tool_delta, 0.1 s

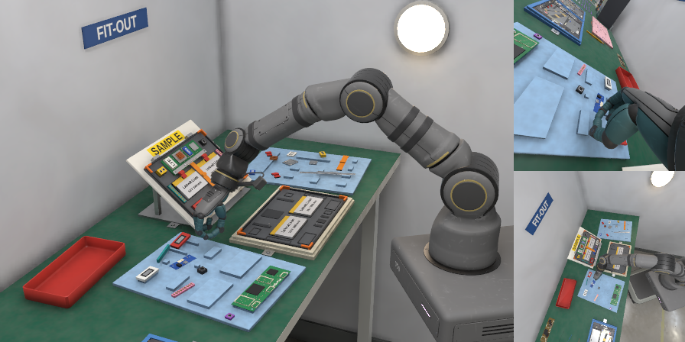R -120 720 1249, 4 100 -6, -83 0 -56, 0, tips 14 33 90, 16 43 91, 6 37 58. Base. Camera 764, -1 41 91, 100 3 0

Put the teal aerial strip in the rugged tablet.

R499501500500499502501t500502499i500498499m500500499 B500500500
